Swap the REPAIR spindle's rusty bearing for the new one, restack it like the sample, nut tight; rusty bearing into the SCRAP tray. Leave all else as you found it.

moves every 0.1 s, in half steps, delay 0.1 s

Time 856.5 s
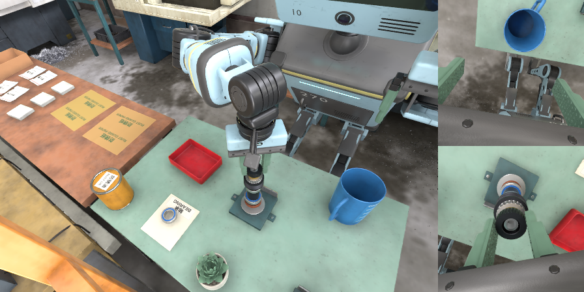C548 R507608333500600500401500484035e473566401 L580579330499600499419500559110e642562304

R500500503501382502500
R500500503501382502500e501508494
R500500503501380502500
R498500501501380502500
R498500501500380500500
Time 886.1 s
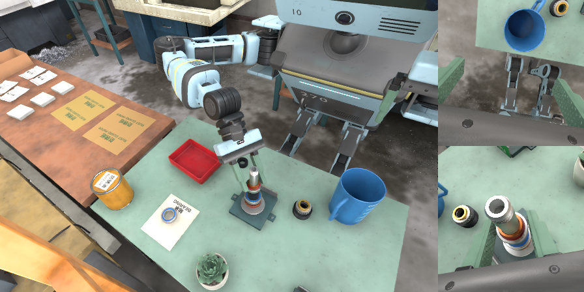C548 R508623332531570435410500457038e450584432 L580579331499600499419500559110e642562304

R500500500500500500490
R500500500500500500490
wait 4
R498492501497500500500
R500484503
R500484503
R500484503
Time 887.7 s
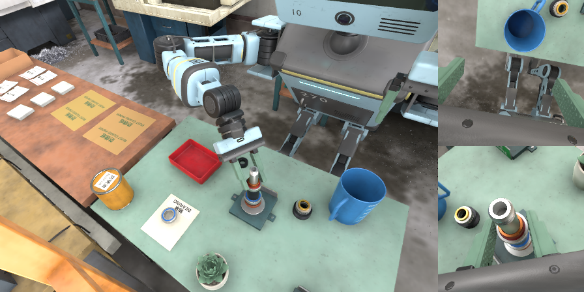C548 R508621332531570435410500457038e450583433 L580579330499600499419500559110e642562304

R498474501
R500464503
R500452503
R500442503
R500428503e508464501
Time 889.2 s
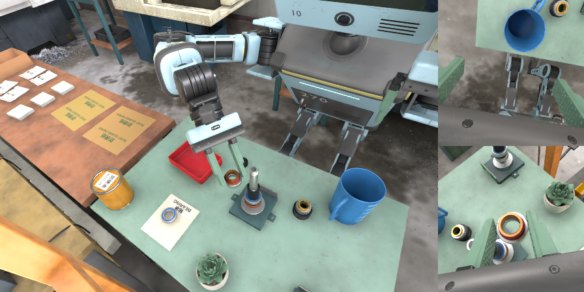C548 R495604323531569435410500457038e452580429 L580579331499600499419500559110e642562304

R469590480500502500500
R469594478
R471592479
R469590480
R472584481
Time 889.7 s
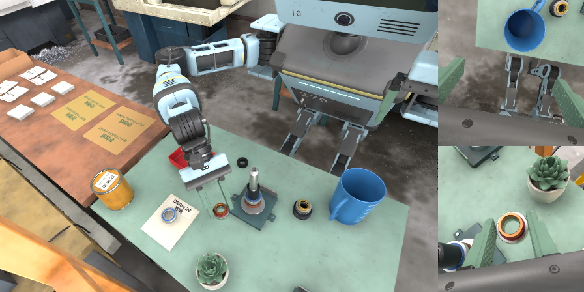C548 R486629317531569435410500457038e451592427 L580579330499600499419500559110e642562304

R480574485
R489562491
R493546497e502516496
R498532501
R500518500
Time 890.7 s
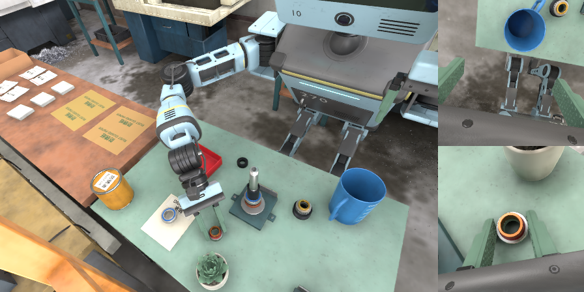C548 R481651314531569435410500457038e452603424 L580579331499600499419500559110e642562304

R501500502501500502514
hold
R500496500
R496492508
R493482517
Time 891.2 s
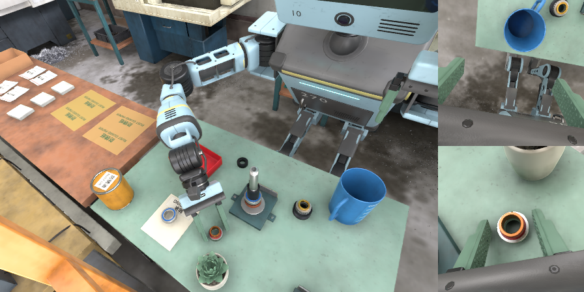C548 R481651314530570435410499457052e452602424 L580579331499600499419500559110e642562304

R490468534
R494454551499500498512
R507448566
R525446573
R542450570
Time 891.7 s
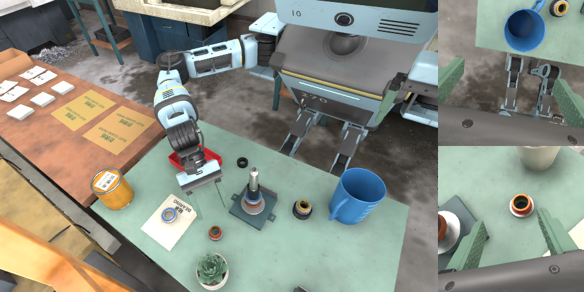C548 R481640327530569434409500458064e449598436 L580579331499600499419500559110e642562304

R555458561e496468540
R574474546503498500500
R583488527
R572502508
R555506491
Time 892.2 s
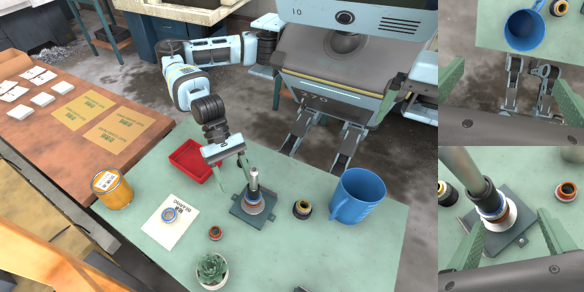C548 R499633339530570435410500457064e447591444 L580579331499600499419500559110e643562304

R538510478
R525512470
R515512470
R510510476e506500474
R506506488e504496485
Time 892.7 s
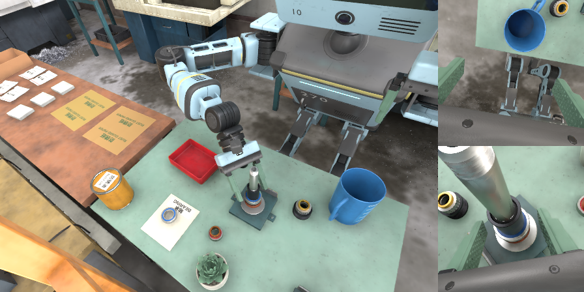C548 R507635333531570435410500457064e449592434 L580579330499600499419500559110e642562304

hold
R500500500
R500500500500500500488
hold
hold
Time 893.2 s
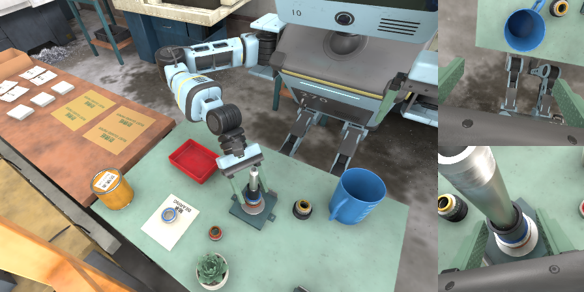C548 R508636332531570435410500457053e450592432 L580579331499600499419500559110e642562304

hold
R500500500500500500460
R500500500500500500460
R500500500500500500490
R500500500500500500490
R500500500500500500490
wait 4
R498492501499500498500
R498486504497500500500
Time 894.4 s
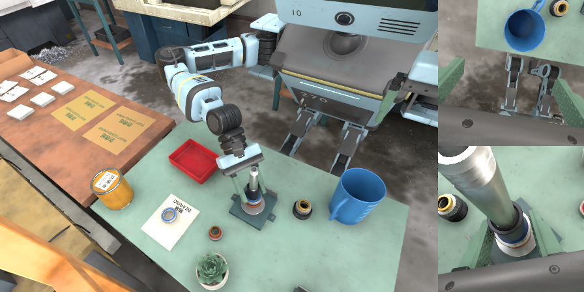C548 R508636332531570435410500457044e450592432 L580579331499600499419500559110e642562304

R500484503
hold
hold
R498486501501500492500
R498486501502500489500
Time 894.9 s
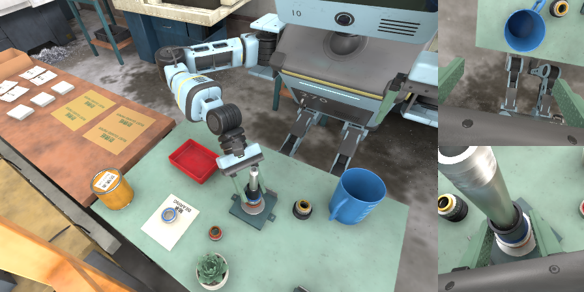C548 R508636332531570436410501457044e450592432 L580579330499600499419500559110e642562304

R500488503495500503500
R500486503490500517500
R500486503498500504500
R497486502504500485500e499492508
R497486502498500497500
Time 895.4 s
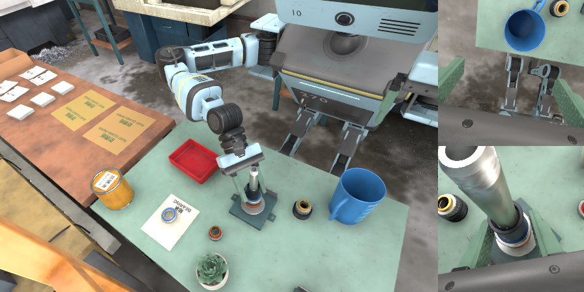C548 R508635332531570436410501457044e450592432 L580579330499600499419500559110e642562304

R500486503490500514500
R500486503498500504500
R497486502505500487500
R497486502498500497500
R500486503490500514500e501482502
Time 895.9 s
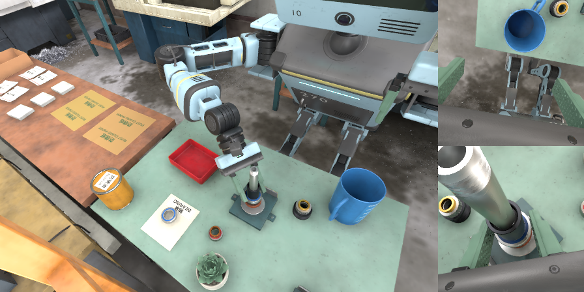C548 R508635332533570436410504457044e450591432 L580579330499600499419500559110e642562304

R500486503498500504500
R497486502505500487500
R497484502498500497500
R500484503490500514500
R500484503497500502500
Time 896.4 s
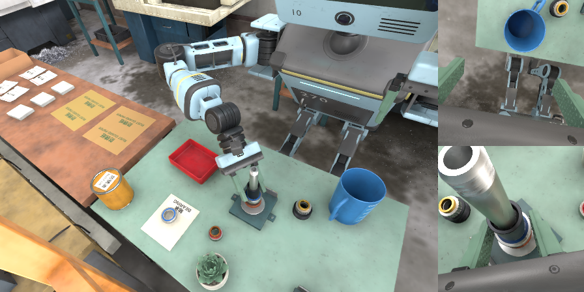C548 R508634332531570435410500457044e450589432 L580579330499600499419500559110e642562304

R497484502504500485500e499492508
R497484502498500497500
R500484503492500516500
R500484503498500504500
R497484502504500485500
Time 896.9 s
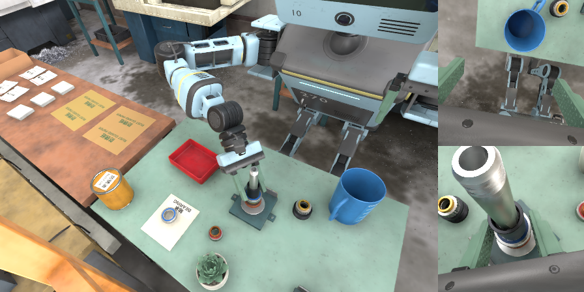C548 R508634332529570435410497457044e450588432 L580579330499600499419500559110e642562304

R497484502498500497500
R500484503490500517500e501480502
R500484503493500510500e501480504
R497484502499500496500
R497484502501500492500
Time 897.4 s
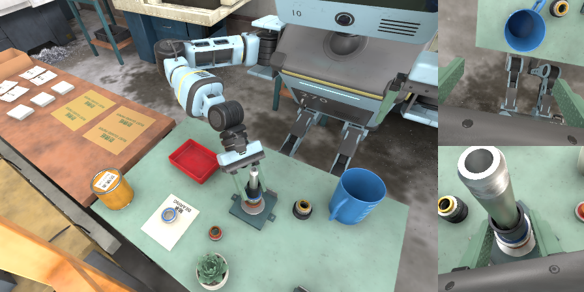C548 R508633332529570434410497457044e450586432 L580579330499600499419500559110e642562304

hold
hold
R497484502500500493500
R497484502502500489500
R498484504495500503500
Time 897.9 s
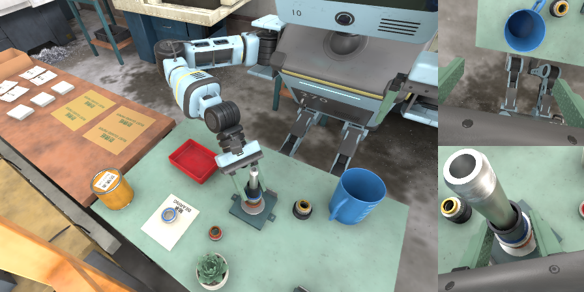C548 R508633332533570436410504457044e450587432 L580579330499600499419500559110e642562304

R498484504488500518500
R498484504496500505500
R497484502505500487500e501490504
R497486502500500497500
R500486503490500514500
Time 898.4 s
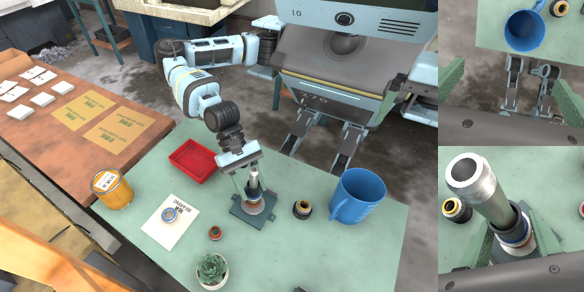C548 R508633332533570436410504457044e450586432 L580579330499600499419500559110e642562304

R498486504495500503500
R497486502506500484500
R497486502503500490500
R498486501495500506500
Re501484504
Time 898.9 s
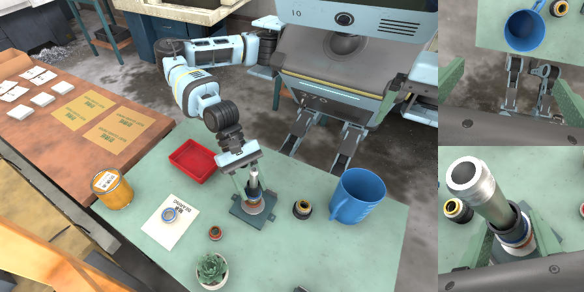C548 R508632332533570436410503457044e450585432 L580579330499600499419500559110e642562304

hold
hold
hold
R498494501501502502500
R500492500
R500484500
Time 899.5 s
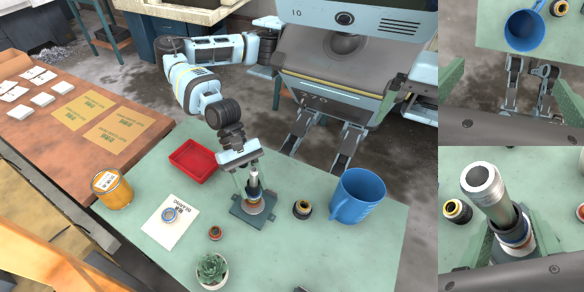C548 R508631332531569435410500457044e450583432 L580579330499600499419500559110e642562304

R500476500
R500458500
R498442501
R500420500
R500404503e509458506
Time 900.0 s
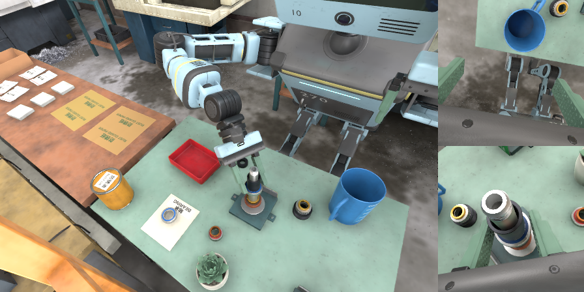C548 R508623332531570435410500457044e451580433 L580579330499600499419500559110e642562304

R501396502e512452504
R500398500e511458505
R502412503e508472501
R504432509e503492498
R508458519
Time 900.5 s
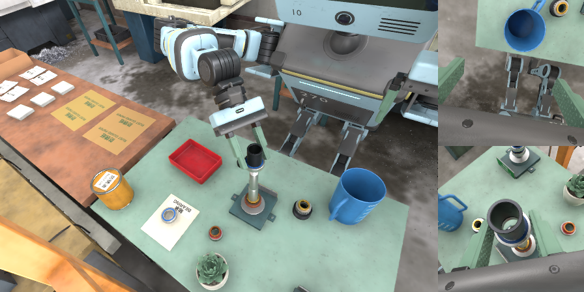C548 R508597332531569435410500457044e453570434 L580579331499600499419500559110e642562304

R516480533500498500500
R526500548500496500500e491514521
R529518555500494500500e486530522
R527544552500486500500e486534525
R525560546500476500500
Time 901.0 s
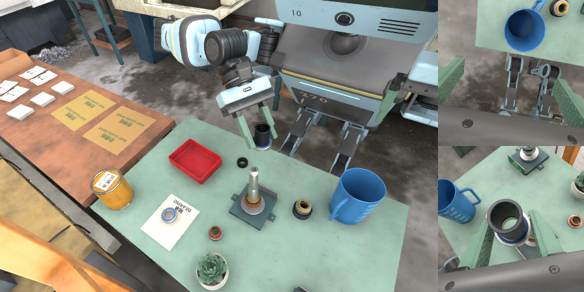C548 R513594342532570436411500455044e452572438 L580579331499600499419500559110e642562304

R524578542502470499500
R524588537502466499500
R522590538500464500500
R522590541500464500500e491552519
R523590540499464498500e495550513
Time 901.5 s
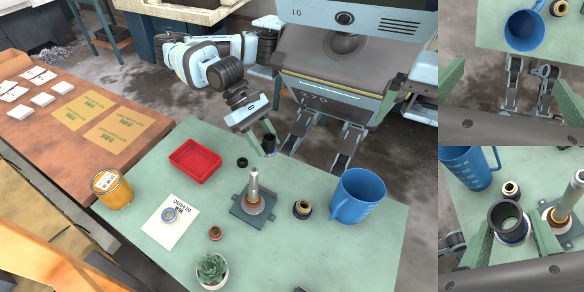C548 R520615353548570447426500432044e448586443 L580579330499600499419500559110e642562304

R522590538500464500500e497552507
R520588539500464500500e499552506
R518582536500468500500e501546504
R512572528500476500500e503540500
R507560517500486500500e503532500
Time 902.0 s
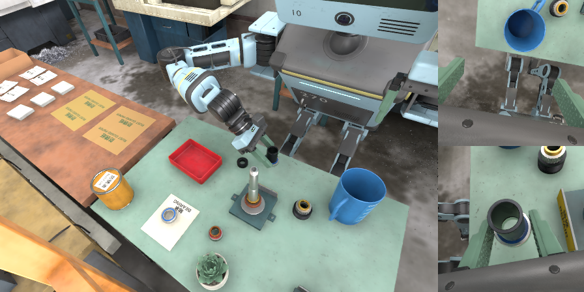C548 R526639364563569466452500412044e447600445 L580579331499600499419500559110e642562304

R503544508500494500500e502520499
R501530502
R500520500
R500514500
R500506500
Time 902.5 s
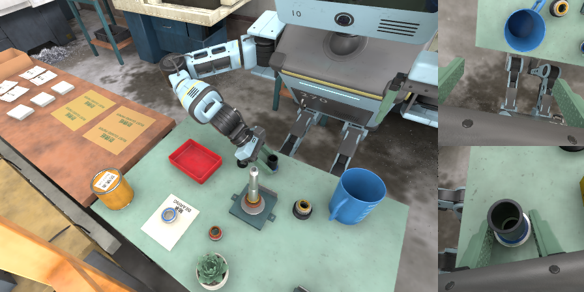C548 R527651366565570470458500409044e448606445 L580579331499600499419500559110e642562304

hold
hold
R500504500500500500510
R500502500500500500514
R500500500
R498496501
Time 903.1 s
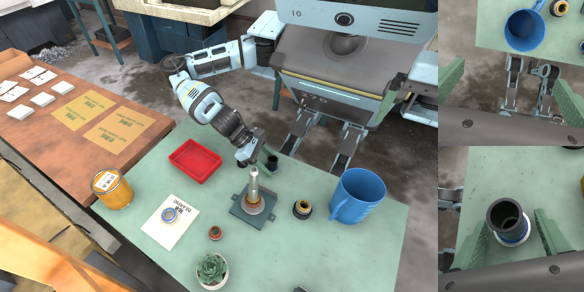C548 R527651366565569470458500409058e448606445 L580579331499600499419500559110e642562304

R492488503
R485476506
R474454511
R464434515500502500492
R462418512500508500500
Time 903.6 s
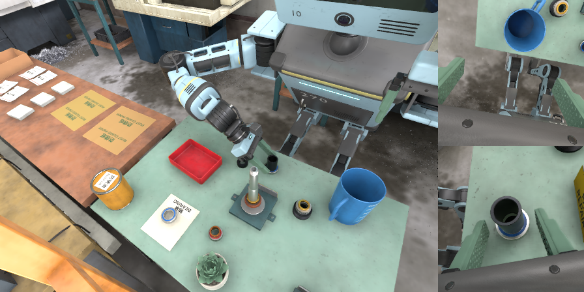C548 R523646367565569470458500409058e447604449 L580579331499600499419500559110e642562304

R465404505500514500500e498454536
R470398502500516500500e499450530
R471396501500518500500
R470396499502520499500
R469396498500518500500
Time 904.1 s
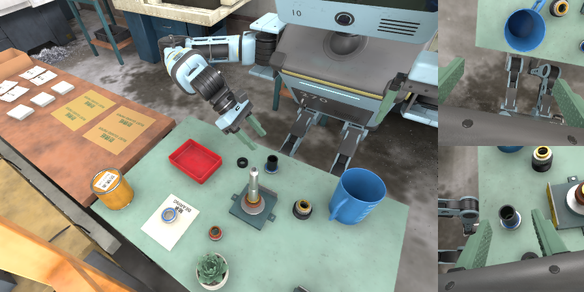C548 R514620369561569462447500415050e447592458 L580579331499600499419500559110e642562304

R468400493500518500500
R468406486500520500500e503460498
R463428465500520500500e506462484
R458456441500518500500
R460492423500518500500
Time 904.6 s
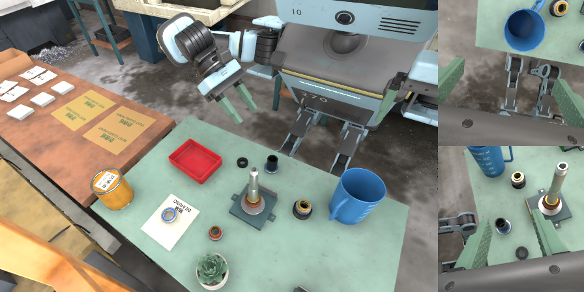C548 R505594365553569451432500426050e448582458 L580579331499600499419500559110e642561304

R467518418500520500500
R484552433500520500500
R500578451498520501500
R512594465498520501500e497520490
R518602473500520500500e497522490
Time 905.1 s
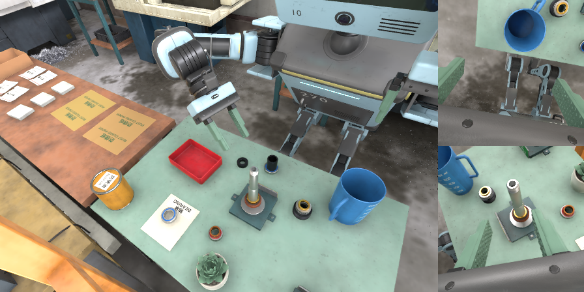C548 R498603347543570443420500439050e448583448 L580579331499600499419500559110e642562304

R520604476500520500500e498524484
R520602476500518500500e500528476
R519586475500514500500e502524469
R519570475500512500500
R516548471498508501500
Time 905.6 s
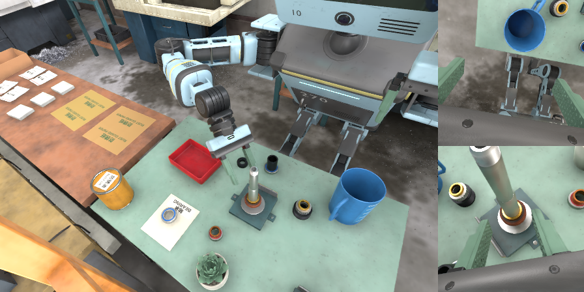C548 R503629340533570437411500454050e448590442 L580579331499600499419500559110e642562304

R515532470
R514520471
R513512476
R507506485
hold
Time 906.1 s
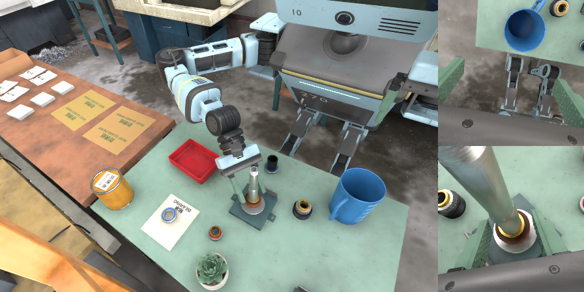C548 R507638332531570435410500457050e449594432 L580579331499600499419500559110e642562304

hold
R500500500500500500488
R500500500
hold
hold
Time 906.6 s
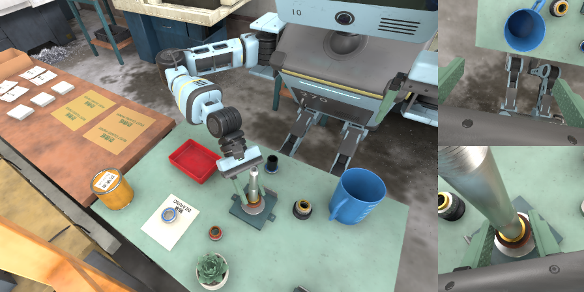C548 R508638332531570435410500457038e450594432 L580579331499600499419500559110e642562304

R500500500500500500461
hold
hold
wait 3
R498496501
R500492500
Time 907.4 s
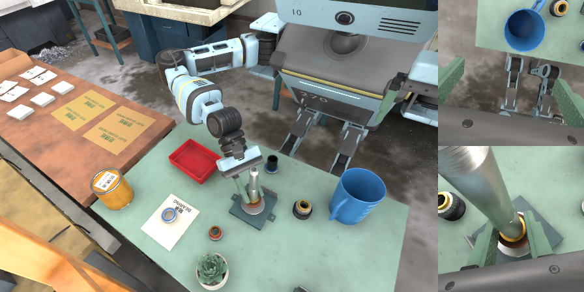C548 R508638332531570435410500457032e450594432 L580579331499600499419500559110e642562304

R500482500
R500468500
R498444501e501468502
R498420501e502456503
R500402500e506448501
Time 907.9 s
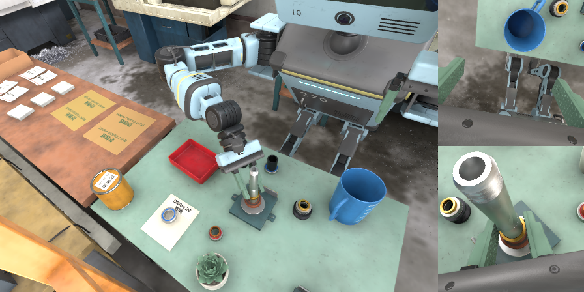C548 R508631332531570435410500457032e450590432 L580579331499600499419500559110e642562304

R500392500
R500392500
R500392500
R496406501
R487428502
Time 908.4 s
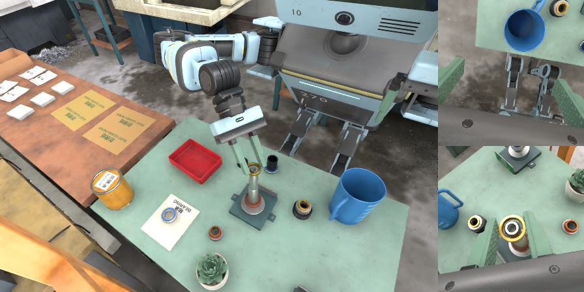C548 R508602332531570435410500457032e452578432 L580579331499600499419500559110e642562304

R463460504e500484517
R440490508500502500500e492502530
R422522511500506500500
R418548512500510500500
R416568510500514500500
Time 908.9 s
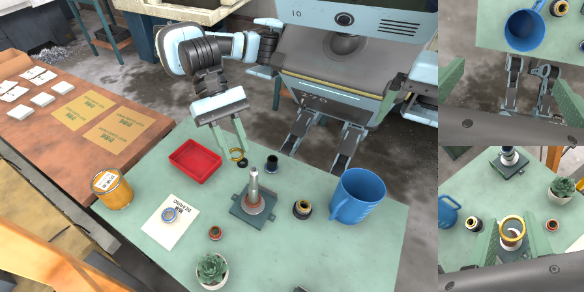C548 R496594334530570435409500458032e451576437 L580579331499600499419500559110e642562304

R419574510500516500500
R422576511500516500500
R422578511500516500500
R424576510500516500500e495526535
R424576510500516500500
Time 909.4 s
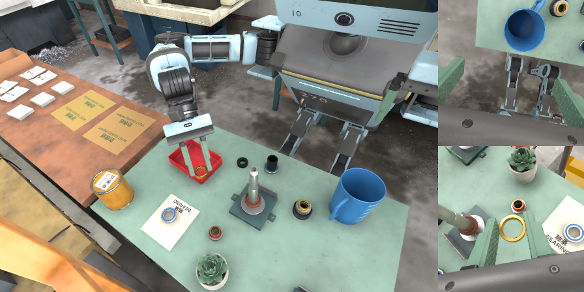C548 R474614337520570431404500471032e447588448 L580579331499600499419500559110e642562304

R421574509498516501500
R422576511500516500500
R426570510500514500500
R435562509500514500500
R453546506500510500500
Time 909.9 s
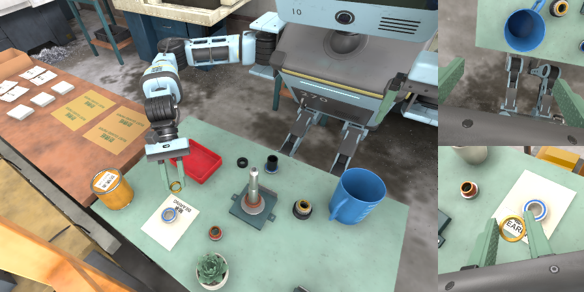C548 R453634340511570429401500485032e447595455 L580579331499600499419500559110e643561304

R471528504500506500500
R487512502
hold
hold
hold
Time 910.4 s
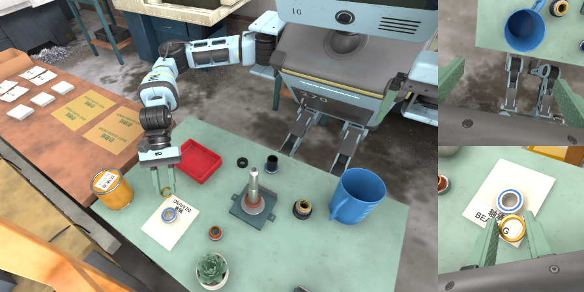C548 R446641341507570429400500490032e447598456 L580579331499600499419500559110e643561304

R501502487
R504504470
R506508449
R506512439e503500442
R505518452
R502520472
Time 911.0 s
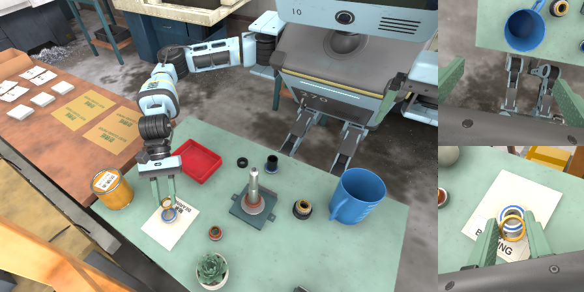C548 R447643331507570429400500490032e447599446 L580579331499600499419500559110e642562304

R500520490
R500518497
hold
R500502500
hold
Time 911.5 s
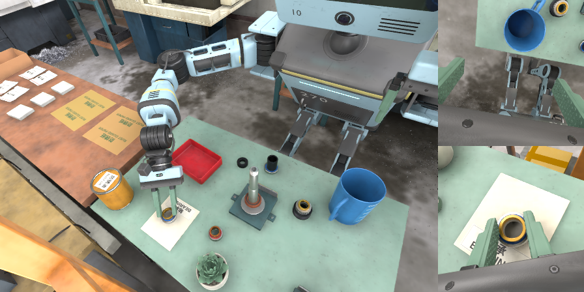C548 R447648327507570428400500490032e448600443 L580579331499600499419500559110e642562304

hold
R500500500500500500510
R500500500500500500507
hold
hold
R500498500500500500507
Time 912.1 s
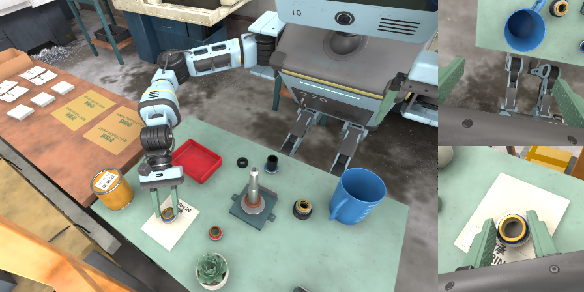C548 R447648327507570428400500490039e448600443 L580579331499600499419500559110e642562304

hold
hold
R500500500
R499498506
R498492514
R502484523
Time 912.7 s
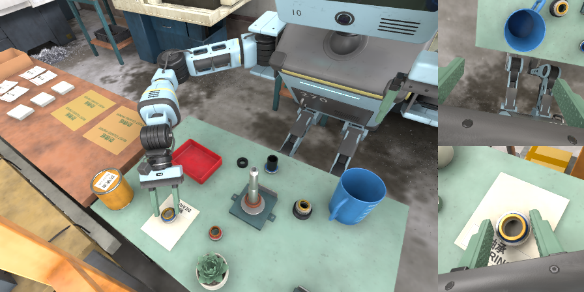C548 R447647328507570429400500490046e447600443 L580579330499600499419500559110e642562304

R511480529500498500500
R530482528500494500518
R555486520500490500500
R578490513500486500500
R593490510500484500500e500490500
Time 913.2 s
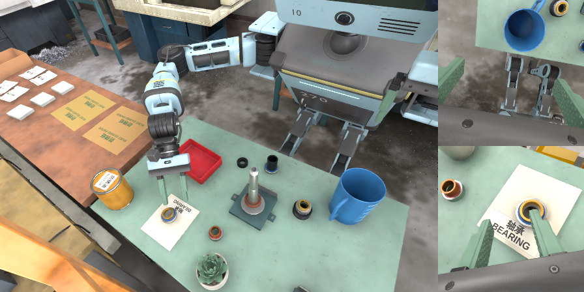C548 R456643335510569429401499485046e447598450 L580579331499600499419500559110e642562304

R599490511502482499500e499488496
R602488513502482499500e500492493
R601490514500482500500e500494490
R602486513500482500500
R600490513500482500500
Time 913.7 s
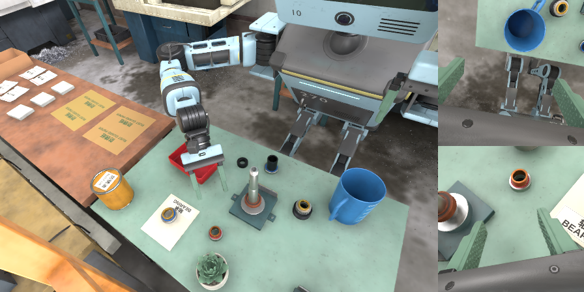C548 R483640338522570431405499469064e447596449 L580579331499600499419500559110e642562304

R594490512500482500500
R579494505502486499500
R560500492502490499500
R542508480499494498500e507500461
R526512472
